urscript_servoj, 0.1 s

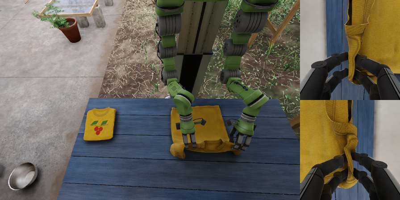R joints -11 -2 29 98 37 -105 40, 601 -83 970, 60 18 -78, 79 1 61, 0, tips 17 -7 148, 18 8 149, -18 8 149, -18 -7 149. L joints -2 -5 32 98 42 -105 34, 599 145 969, 60 -17 -78, -79 -1 -61, 0, tips 19 7 147, 18 -8 147, -18 -7 148, -18 8 148. Torso joints 734. Base. Camera 837 -229 1750, -55 -8 -83, -5 100 -6
servoj([-0.1859, -0.0323, 0.5104, 1.7087, 0.6387, -1.8247, 0.7065]) # right
rq_move(255) # right
set_thumb([0.017, -0.007, 0.148]) # right
set_index([0.018, 0.008, 0.149]) # right
set_middle([-0.018, 0.008, 0.149]) # right
set_ring([-0.018, -0.007, 0.149]) # right
servoj([-0.0290, -0.0810, 0.5535, 1.7124, 0.7324, -1.8387, 0.6011]) # left
rq_move(255) # left
set_thumb([0.019, 0.007, 0.147]) # left
set_index([0.018, -0.008, 0.147]) # left
set_middle([-0.018, -0.007, 0.148]) # left
set_ring([-0.018, 0.008, 0.148]) # left
set_torso([0.734])
set_base([0.000, 0.000, 0.0000])

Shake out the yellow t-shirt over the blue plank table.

servoj([-0.1866, -0.0249, 0.5204, 1.7155, 0.6545, -1.8592, 0.7250]) # right
set_thumb([0.018, 0.024, 0.128]) # right
set_index([0.018, -0.035, 0.118]) # right
set_middle([-0.018, -0.035, 0.118]) # right
set_ring([-0.018, 0.035, 0.118]) # right
servoj([-0.0293, -0.0714, 0.5635, 1.7209, 0.7502, -1.8771, 0.6237]) # left
set_thumb([0.018, -0.020, 0.130]) # left
set_index([0.018, 0.032, 0.120]) # left
set_middle([-0.018, 0.034, 0.119]) # left
set_ring([-0.018, -0.032, 0.119]) # left
set_torso([0.725])
